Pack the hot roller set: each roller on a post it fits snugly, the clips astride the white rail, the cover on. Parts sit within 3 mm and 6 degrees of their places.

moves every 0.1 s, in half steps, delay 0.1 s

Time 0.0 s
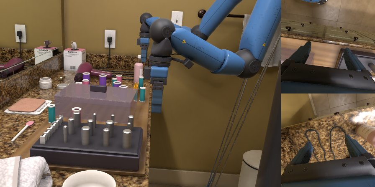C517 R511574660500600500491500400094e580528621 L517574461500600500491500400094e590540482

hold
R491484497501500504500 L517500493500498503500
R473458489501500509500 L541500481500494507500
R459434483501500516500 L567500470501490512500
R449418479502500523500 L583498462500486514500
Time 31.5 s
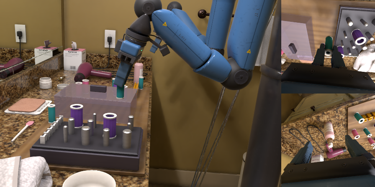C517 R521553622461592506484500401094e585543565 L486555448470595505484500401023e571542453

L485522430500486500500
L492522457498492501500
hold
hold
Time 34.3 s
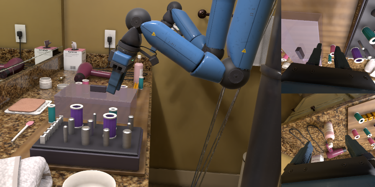C517 R521553622461592507484500401094e585543565 L482565475471595509471499404038e570542456

L492506611502524499500
L492506611503524500500
L492504611503524500500
L492506611500524500500
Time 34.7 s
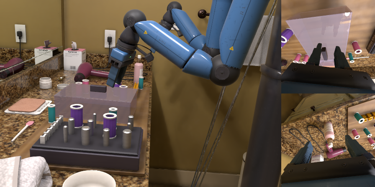C517 R521553622461592507484500401094e585543565 L480567499473595514454500411038e564541461

L492506611500524500500
L492506611502524499500
L492504611503524500500
L493504609501524502500
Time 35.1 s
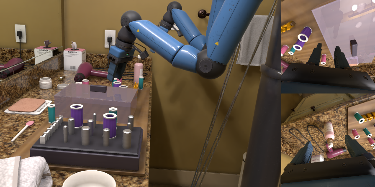C517 R521553622461592507484500401094e585543565 L478568524476595519439500421038e556538471

L493504609500524500500
L493504609500522500500
L491504609503520500500
L492506608503520500500
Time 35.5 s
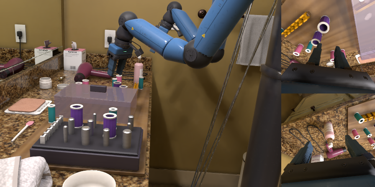C517 R521553622461592507484500401094e585543565 L477569548479595522427500432038e548531483

L492508608500518500500
L493512602500516500500
L493522578501512502500
L496530547503508500500
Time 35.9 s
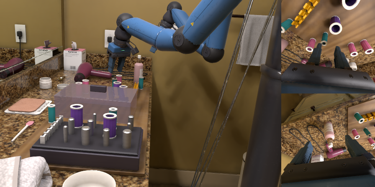C517 R521553622461592506484500401094e585543565 L475572569482595524419499441038e541522497

L498520521
hold
L499500498500500500500
hold
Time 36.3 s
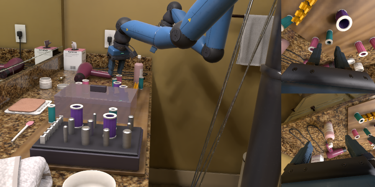C517 R521553622461592506484500401094e585543565 L475575572483595525418500443038e540520498

hold
L500516500
L500530500
L500534500
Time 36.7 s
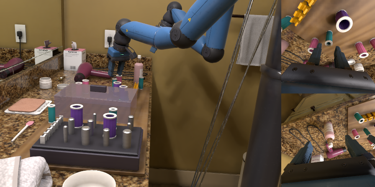C517 R521553622461592506484500401094e585543565 L475579572483595525418500443038e540520499

L499532498
L499528498
L500522500
hold
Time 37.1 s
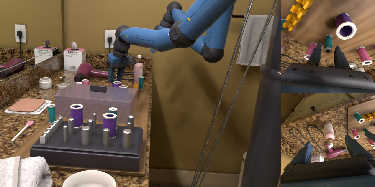C517 R521553622461592506484500401094e585543565 L475585572483595525418500443038e539519499

L502502499
hold
L500500500500500500478
L500500500
hold
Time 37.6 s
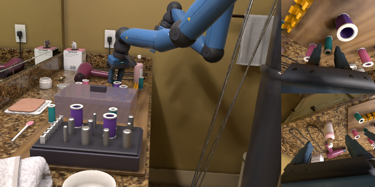C517 R521553622461592506484500401094e585543565 L475585572482595525418500443038e539519499

hold
hold
hold
L500494500
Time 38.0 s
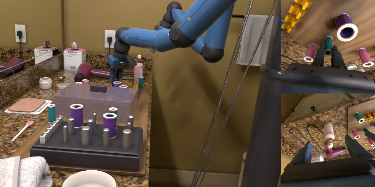C517 R521553622461592506484500401094e585543565 L475585572482595525418500443023e539519499

L500470497500498500492
L499442491500494500500
L500422476500490500500
L499416457500488500500
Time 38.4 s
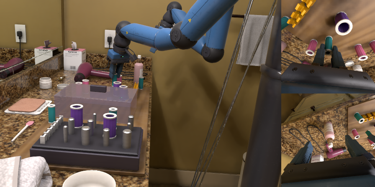C517 R521553622461592506484500401094e585543565 L475574570481595525421500439023e541521497

L499426435500486500500
L496440417500484500500
L497460405499482498500
L498474399499482498500
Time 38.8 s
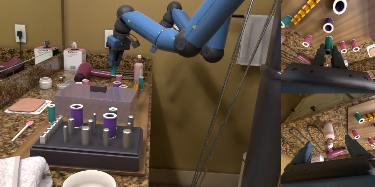C517 R521553622461592506484500401094e585543565 L474561553478595523428500430023e544528488

L497484397497482500500
L496488396498480501500
L497490395500480500500
L496492393500480500500
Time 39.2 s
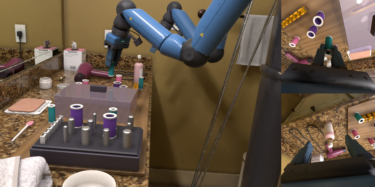C517 R521553622461592506484500401094e585543565 L474557530475595519439500421023e548534477

L497492395499478498500
L497492395499478498500
L495492394498478501500
L496494396498478501500
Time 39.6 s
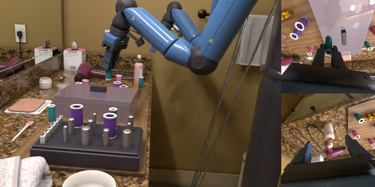C517 R521553622461592506484500401094e585543565 L473556507473595515453500412023e553537468

L497492395499480498500
L497490395499480498500
L498492396498480501500
L498492396498480501500
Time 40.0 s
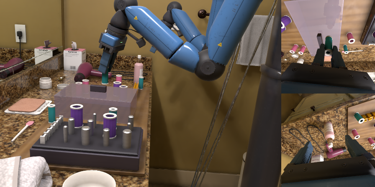C517 R521553622461592506484500401094e585543565 L472554484471595511467500406023e556539461

L497492395500480500500
L496492396500482500500
L496494396499484498500
L498496396497484500500
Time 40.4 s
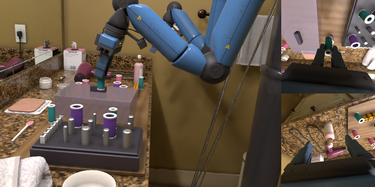C517 R521553622461592506484500401094e585543565 L472552461470595507480501402023e557539455

L497504397498484501500
L499514403500486500500
L500526430500490500500
L499534460498494501500
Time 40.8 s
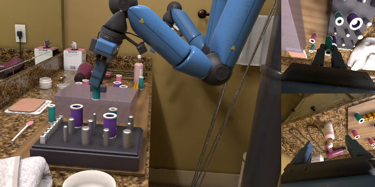C517 R521553622461592506484500401094e585543565 L471555441469595504490501401023e557540450

L500526483
hold
hold
hold
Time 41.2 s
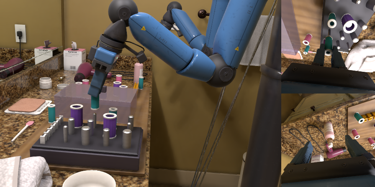C517 R521553622461592506484500401094e585543565 L471559439469595503491500400023e559540450

hold
hold
L497512500499498498500
L497524500498498497500
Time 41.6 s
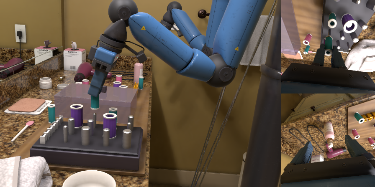C517 R521553622461592506484500401094e585543565 L471560439469595502491500400023e559540450

L500530500499500498500
L500534500
L500538500
L502538499
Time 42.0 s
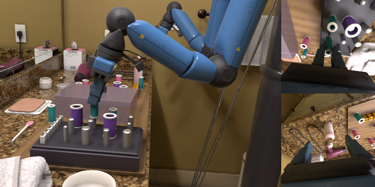C517 R521553622461592506484500401094e585543565 L471567439470595502491499400023e561541451

L502534499
L500526500500500500510
L501514502500500500507
hold
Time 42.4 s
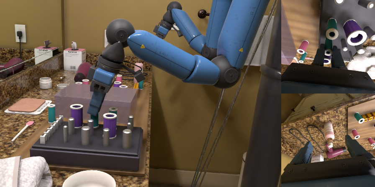C517 R521553622461592506484500401094e585543565 L471573439470595502491499400023e563541451

L500500500
hold
hold
L500494500
L500470500
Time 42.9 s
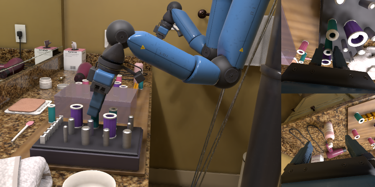C517 R521553622461592506484500401094e585543565 L471573439470595502491499400030e563541451

L497446507
L490448534501504502500
L481462567500506503514
L472478590501508504500
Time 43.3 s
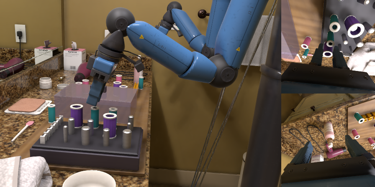C517 R521553622461592507484500401094e585543565 L469563444469595503490500401030e559540452

L469492602502508506500
L468502605502508506500
L468506605502510506500
L465508604502512506500
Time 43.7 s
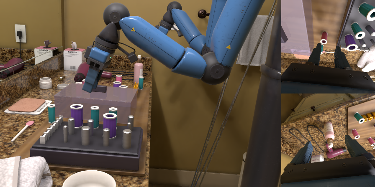C517 R521553622461592507484500401094e585543565 L463562466466594505483499401044e555539457

L465510604503512508500
L468510605503512508500
L468510605503512508500
L467508606503512508500
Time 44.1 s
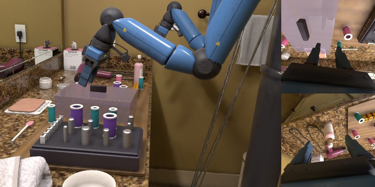C517 R521553622461592507484500401094e585543565 L455564489462592509475499403044e550537464

L467508606503512508500
L467508603505510507500
L467510603505510507500
L467510603503510508500
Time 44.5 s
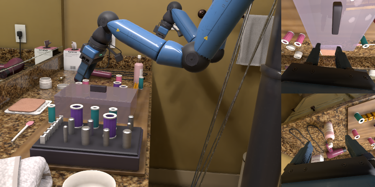C517 R521553622461592507484500401094e585543565 L448567512458590514467500406044e542532473

L467510606502510506500
L468514605503510505500
L469518599503508505500
L473526577502506503500
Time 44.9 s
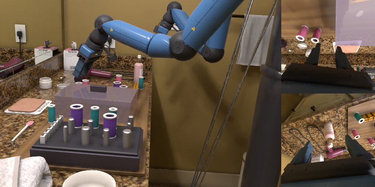C517 R521553622461592507484500401094e585543565 L441570536456588519460500408044e534524484

L482528551502504503500
L493520525
L497506507501502502500
hold
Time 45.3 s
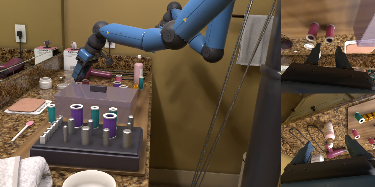C517 R521553622461592506484500401094e585543565 L438575546455587521458500409044e531519488

hold
L500500497
hold
L499510498
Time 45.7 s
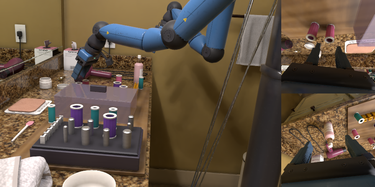C517 R521553622461592506484500401094e585543565 L438574545455587521458500409044e531520488

L500524497
L502534496
L502536499
L500532500
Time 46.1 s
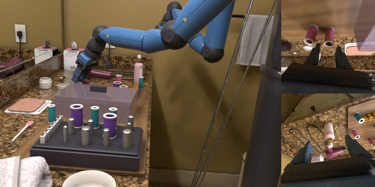C517 R521553622461592506484500401094e585543565 L438580545455587521458500409044e530519488

L500526500
L500518500
hold
hold
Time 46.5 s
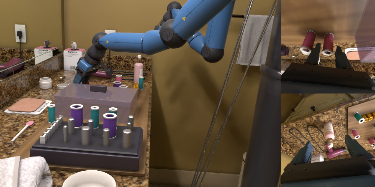C517 R521553622461592506484500401094e585543565 L438585545455587521458500409044e530519489

L502498499500500500478
hold
hold
hold
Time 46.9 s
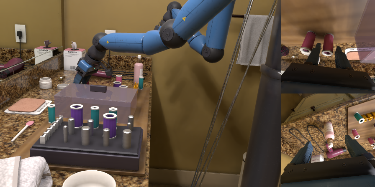C517 R521553622461592506484500401094e585543565 L438585545455587521458500409030e530519489

hold
hold
L500494500500498500492
L500470497500494500500
L501440492500490500500
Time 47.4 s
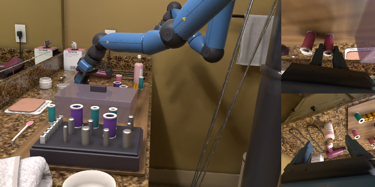C517 R521553622461592506484500401094e585543565 L438584545454587521459500409029e530519488

L507420475500482500500
L514416456500476500500
L520424435500472500500
L523438418499470498500
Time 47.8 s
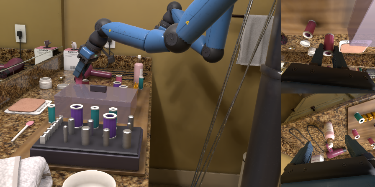C517 R521553622461592506484500401094e585543565 L440567538452586514472500404029e535525484

L528456407499466498500
L529470402500464500500
L531482398498464501500
L531488398497464500500
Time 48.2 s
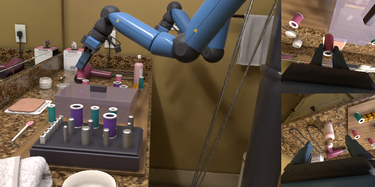C517 R521553622461592506484500401094e585543565 L446558518450586502497501400029e543531477

L531490401499464498500
L530490403500462500500
L529490405500462500500
L530492406499464498500
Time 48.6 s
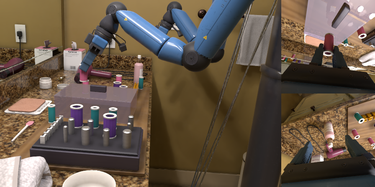C517 R521553622461592506484500401094e585543565 L453555497451587488524501403029e549535470

L530492406499464498500
L531490408498462501500
L531490408498462501500
L533492407499464498500
